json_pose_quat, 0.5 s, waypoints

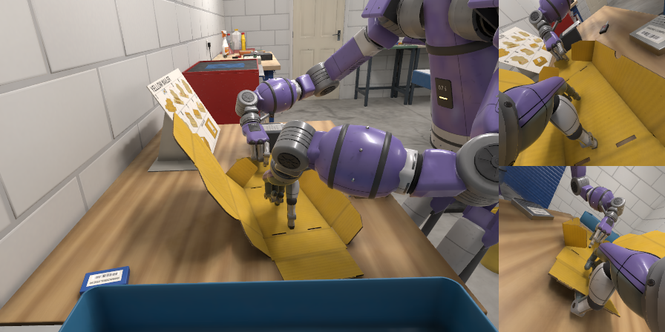R 453 -193 814, 0 26 -97, -1 97 26, 29, tips 16 17 107, 16 78 107, 6 44 74, -10 40 66. L 465 71 815, 1 1 -100, -3 100 1, 59, tips 15 3 125, 15 -99 126, 7 -44 74, -10 -40 66. Base. Camera 650 695 1210, -16 -90 -39, -98 19 -4
{"right": {"position": [0.453, -0.193, 0.814], "rotation": [0.000, -0.003, 0.991, 0.131], "gripper": 0.029, "thumb": [0.016, 0.017, 0.107], "index": [0.016, 0.078, 0.107], "middle": [0.006, 0.044, 0.074], "ring": [-0.010, 0.040, 0.066]}, "left": {"position": [0.465, 0.071, 0.815], "rotation": [0.005, -0.015, 1.000, 0.004], "gripper": 0.059, "thumb": [0.015, 0.003, 0.125], "index": [0.015, -0.099, 0.126], "middle": [0.007, -0.044, 0.074], "ring": [-0.010, -0.040, 0.066]}, "base": [0.000, 0.000, 0.000]}

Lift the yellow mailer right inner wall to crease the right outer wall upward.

{"right": {"position": [0.454, -0.159, 0.884], "rotation": [-0.001, -0.002, 0.977, 0.212], "thumb": [0.015, 0.016, 0.106], "index": [0.016, 0.077, 0.107], "middle": [0.007, 0.044, 0.074], "ring": [-0.010, 0.041, 0.066]}, "left": {"position": [0.463, 0.072, 0.798], "rotation": [-0.001, -0.015, 1.000, -0.002], "gripper": 0.057, "thumb": [0.015, 0.001, 0.125], "index": [0.015, -0.100, 0.124]}}
